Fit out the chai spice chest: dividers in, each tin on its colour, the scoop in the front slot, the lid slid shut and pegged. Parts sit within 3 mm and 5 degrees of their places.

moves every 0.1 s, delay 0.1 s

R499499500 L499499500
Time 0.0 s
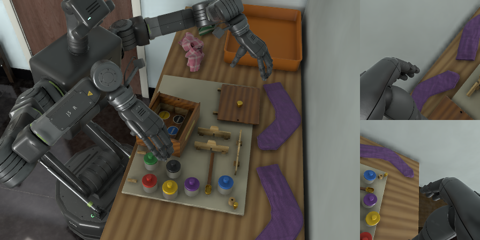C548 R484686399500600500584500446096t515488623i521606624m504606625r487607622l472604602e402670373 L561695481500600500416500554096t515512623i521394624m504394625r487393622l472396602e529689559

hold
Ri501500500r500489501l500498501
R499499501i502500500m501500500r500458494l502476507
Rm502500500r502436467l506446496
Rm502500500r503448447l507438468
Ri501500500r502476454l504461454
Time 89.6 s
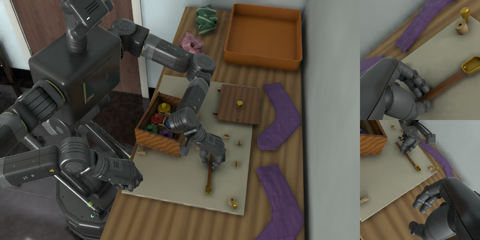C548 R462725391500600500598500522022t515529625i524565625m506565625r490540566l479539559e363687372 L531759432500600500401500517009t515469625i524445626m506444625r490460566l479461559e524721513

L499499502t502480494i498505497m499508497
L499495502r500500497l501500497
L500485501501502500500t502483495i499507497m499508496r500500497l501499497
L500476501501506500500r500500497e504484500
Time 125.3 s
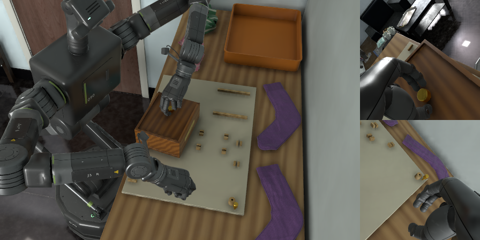C548 R503736390499600500600501509027t515526625i524568625m506568625r490540566l479539559e403675372 L495736479499600496557504582032t515477624i524430625m507430625r490459560l479460554e520675575

R551513500499505499500 L522477506501484500500r500500502l500500502
R551513500499505499500 L536483510501482500500r500500502l500500502e489499518
R551512500499505499500 L547486512501482500500e492506519
R550512500500505499500 L551489513501482500500r500500502e496512514
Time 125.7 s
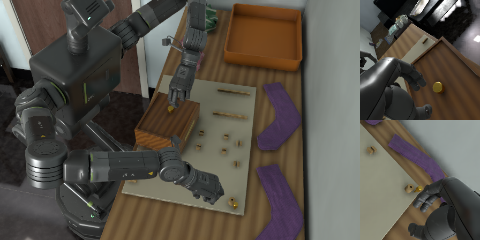C548 R524742390499600500600501503027t515526625i524568625m506568625r490540566l479539559e424678378 L504727481500600497541503591032t515477624i524430625m507430625r490459564l478461558e516672581

R547511500500505499500 L551491513501481500500l501500501
R536509500 L551492513501480500500
R523505499499502499500 L550492512502481500500
R511501498 L549494512502482500500
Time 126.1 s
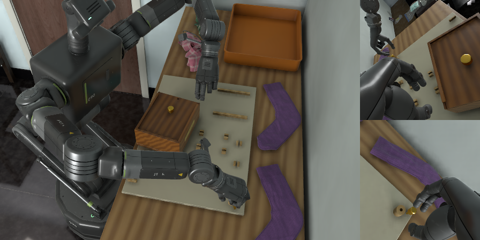C548 R543747390499600501600501497027t515526625i524568625m506568625r490540566l479539559e441685387 L526724486500600498515502599032t515477624i524430625m507430625r490459566l479461560e514677586

R503499499500501500500 L546498511502482499500
L535504508501481499500r500501500
R498499500 L521509505501483500500
L509507502500489500500
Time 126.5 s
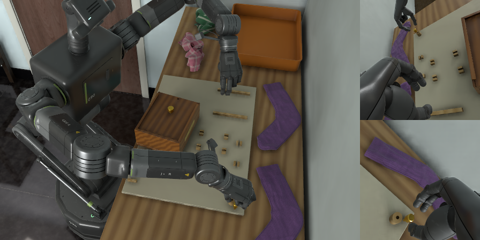C548 R546748390499600500600501495027t515526625i524568625m506568625r490540566l479539559e445687389 L545723490500600500488500599032t515477624i524430625m507430625r490459566l479461560e514677586

L502502500500496499500
hold
hold
hold
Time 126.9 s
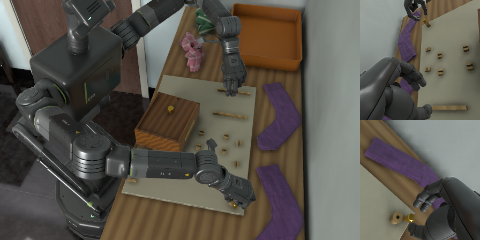C548 R546748390499600500600501495027t515526625i524568625m506568625r490540566l479539559e444687389 L547725491500600500479500598032t515477624i524430625m507430625r490460566l479461560e514678587

hold
R498498499
R498498498 L498498499
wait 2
L498499500
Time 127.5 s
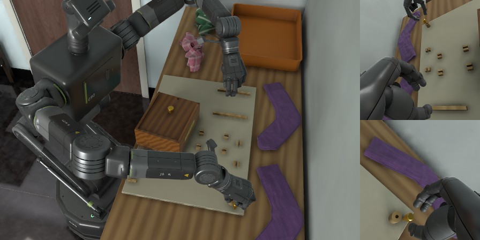C548 R546748389500600500600500495027t515526625i524568625m506568625r490540566l479539559e444687389 L547725491500600500479500598032t515477624i524430625m507430625r490460566l479461560e514678587

hold
R499500500t500504500i500498500m500498500
R499506500500500499500t500506500i500496500m500496500
R499514501t500506500i500496500m500496500e502505501
R498517501t500505500i500495500m500495500
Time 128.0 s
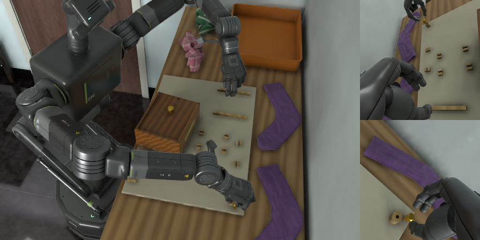C548 R546749389500600500600500495021t515530625i524565625m506566625r490540566l479539559e444688389 L547725491500600500479500598032t515477624i524430625m507430625r490460566l479461560e514678587

R499514501t500505500i500495500m500495500
R499508500t500505500i500495500
Rt500505500i500495500m500495500
Rt500501500i500495500m500495500
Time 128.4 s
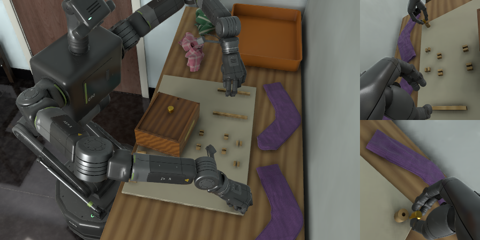C548 R546755390500600500600500495010t515535625i524560626m506560625r490540566l479539559e445690389 L547725491500600500479500598032t515477624i524430625m507430625r490460566l479461560e514678587

Rt500503499i499499500m500499500
R498499499t501512496i499496498m500497498r500501498l500500499
Rt502520492i498494497m500495496r500500497l500500497
Rt502522491i498491496m500492495
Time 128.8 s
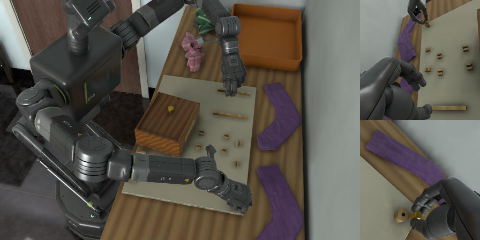C548 R546755390500600500600500495008t515536625i524559625m506559625r490540565l479540559e445690389 L547725491500600500479500598032t515477624i524430625m507430625r490460566l479461560e514678587

Rt502520493i498490497m500491496r500500497
R499496500t501518493i498489496r500500497l501501498
R499492500l501501498
R499482500r500500497l501501498
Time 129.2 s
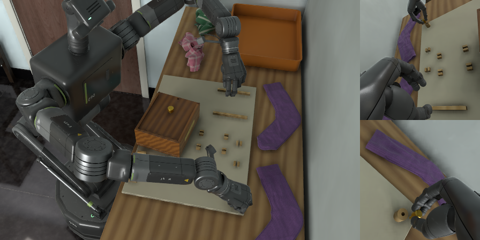C548 R546754390500600500600500495007t515538624i524559625m506560625r490540561l479540555e445690389 L547725491500600500479500598032t515477624i524430625m507430625r490460566l479461560e514678587

R498473501500499500500l500500498
R494464510500495500500
R489461521500491500500r500501497l500500498e491479498
R484468534499489500500e488476498
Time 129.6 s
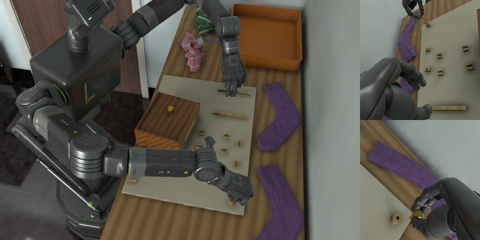C548 R545743392500600500600500500007t515538624i524559625m506560625r490540559l479540554e443686388 L547725491500600500479500598032t515477624i524430625m507430625r490460566l479461560e514678587

R479478544500490500500e488479497
R477487551500490500500r499501499l500501499e489482498
R476492551500491500500e493482501
R476494551500491500500e495484503
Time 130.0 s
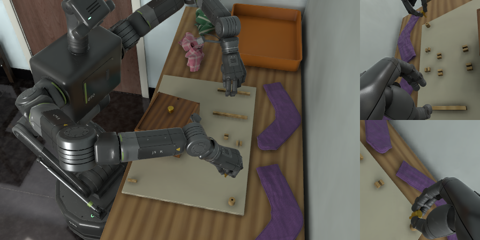C548 R537735411501600499599499514007t515538624i524559625m506560625r490541557l478541552e438676387 L547725491500600500479500598032t515477624i524430625m507430625r490460566l479461560e514678587

R477494551501491500500r500502499l500501499e497485505
R476494552501490500500e499487506
R476494552500490500500e501487508
R477493551500490500500e502486510
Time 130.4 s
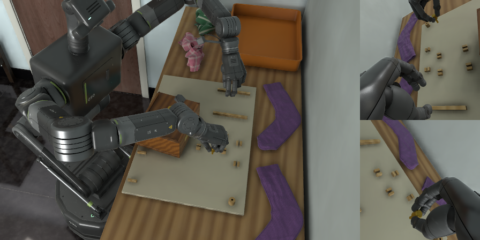C548 R528733432501600499596499527007t515538624i524559625m506560625r490543556l478542551e436669389 L547725491500600500479500598032t515477624i524430625m507430625r490460566l479461560e514678587

R476493552500490500500e505486513
R476494552501490501500e506487514
R476493551501490500500
R476494551500490500500
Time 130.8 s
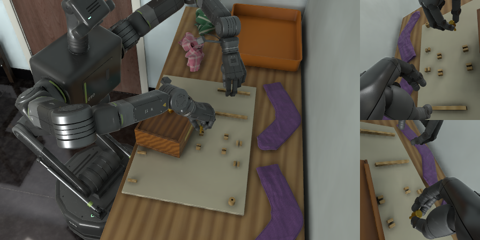C548 R519731453501600499591500540007t515538624i524559625m506560625r490543556l478542551e438663394 L547725491500600500479500598032t515477624i524430625m507430625r490460566l479461560e514677587

R476494552500490500500
R476494552500490500500e511489522
R476494552500490500500e511489523
R477495551500490500500e512490526
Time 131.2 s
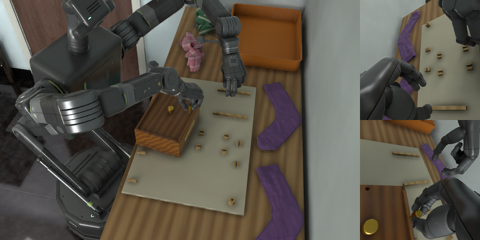C548 R509729477501600499584500555007t515538624i524559625m506560625r490543556l478542551e442657404 L547725491500600500479500598032t515477624i524430625m507430625r490460566l479461560e514678586

R477498550501490500500t502517493m499490495e513491528
R480505541501490500500e513497523
R486510528500491500500e513504515
R492510514500494500500
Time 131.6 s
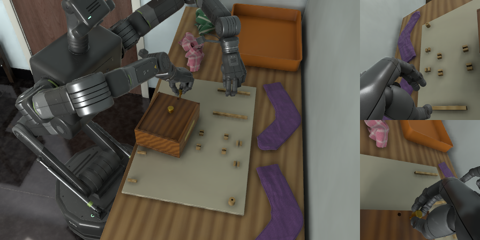C548 R502730494501600499575500566006t515538624i524559625m506559624r490543556l478542551e447655413 L547725491500600500479500598032t515477624i524430625m507430625r490460566l479461560e514677586

R497503505
hold
hold
hold
R498503499503500499500
